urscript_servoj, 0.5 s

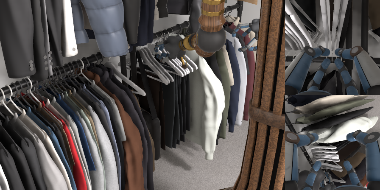R joints -50 -65 33 107 -29 -9 -47, 372 -530 1022, 76 0 -65, -32 87 -38, 109, tips 0 -64 179, 64 0 179, 0 64 179, -64 0 179. L joints -55 6 7 72 -69 -42 38, 656 -144 1013, 91 -8 -41, -23 73 -65, 25, tips 0 23 179, 23 0 178, 0 -22 178, -22 0 179. Torso joints 722. Camera -543 1227 1636, 63 -64 -43, -73 -68 -5
servoj([-0.8780, -1.1397, 0.5687, 1.8762, -0.5002, -0.1490, -0.8242]) # right
rq_move(113) # right
set_thumb([0.000, -0.064, 0.179]) # right
set_index([0.064, 0.000, 0.179]) # right
set_middle([0.000, 0.064, 0.179]) # right
set_ring([-0.064, 0.000, 0.179]) # right
servoj([-0.9528, 0.1012, 0.1207, 1.2503, -1.2018, -0.7329, 0.6562]) # left
rq_move(222) # left
set_thumb([0.000, 0.023, 0.179]) # left
set_index([0.023, 0.000, 0.178]) # left
set_middle([0.000, -0.022, 0.178]) # left
set_ring([-0.022, 0.000, 0.179]) # left
set_torso([0.722])

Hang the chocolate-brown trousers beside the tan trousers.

servoj([-0.8791, -1.1401, 0.5685, 1.8765, -0.4997, -0.1507, -0.8241]) # right
rq_move(112) # right
set_index([0.065, 0.000, 0.179]) # right
set_middle([0.000, 0.065, 0.179]) # right
set_ring([-0.065, 0.000, 0.179]) # right
servoj([-0.9028, 0.1347, 0.1390, 1.1729, -1.2375, -0.6188, 0.6599]) # left
rq_move(221) # left
set_thumb([0.000, 0.023, 0.178]) # left
set_middle([0.000, -0.023, 0.179]) # left
set_ring([-0.023, 0.000, 0.179]) # left
